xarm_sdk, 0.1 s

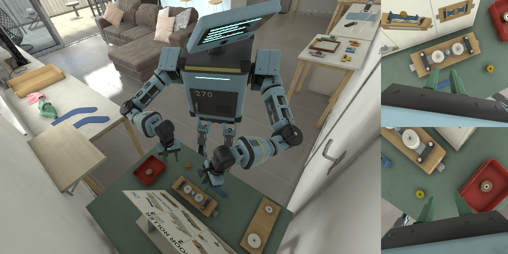R 434 -158 86, 16 4 -99, 49 -87 4, 45. L 533 45 96, 21 -35 -91, -85 -53 1, 26. Base. Camera 891 150 877, -65 -25 -72, -27 96 -9
right.set_servo_cartesian([434.1, -157.5, 86.4, 177.6, -9.5, 29.7])
right.set_gripper_position(351)
left.set_servo_cartesian([532.8, 44.7, 96.4, 179.5, -24.4, -58.0])
left.set_gripper_position(203)
base.move(0.0, 0.0, 0.0)

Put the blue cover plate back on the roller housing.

right.set_servo_cartesian([419.1, -124.9, 82.5, 178.0, -5.0, 36.1])
left.set_servo_cartesian([527.7, 70.1, 95.4, 179.1, -23.8, -49.3])
